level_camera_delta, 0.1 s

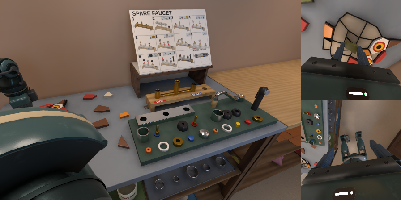R 259 83 105, 0 100 0, 71 0 -71, 110. L -462 373 415, 1 100 1, -61 0 79, 39. Base. Head 45 34. Camera 435, 0 57 82, 100 0 0

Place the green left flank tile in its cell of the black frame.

R500500500 L488507495500515500495 B500500500
